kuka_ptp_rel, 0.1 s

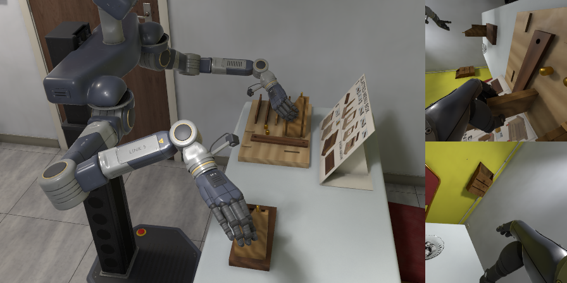R joints 89 91 -73 105 40 -79 65, 474 -539 377, 27 -32 -91, 58 -69 42, 96, tips 15 -12 123, 21 106 124, 4 106 125, -13 107 122, -28 104 102. L joints 69 60 -80 67 113 -56 -134, 600 338 132, 76 -5 -64, 6 100 0, 28, tips 15 -24 124, 21 -68 125, 4 -66 126, -12 -69 121, -28 -70 109. Torso joints 556. Base. Camera 547 -1199 1084, -15 80 -58, 99 16 -3

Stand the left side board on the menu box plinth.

L: PTP_REL {A1 -0.97, A2 -0.12, A3 0.45, A4 -1.38, A5 0.19, A6 -0.08, A7 -0.73}
L: GRIP(19.8)
L: SET_index({index_x 0.0, index_y 1.5, index_z 0.0})
L: SET_middle({middle_x 0.0, middle_y 1.9, middle_z 0.0})
L: SET_ring({ring_x 0.0, ring_y 1.5, ring_z 0.0})
L: SET_little({little_x 0.0, little_y 1.3, little_z 0.0})
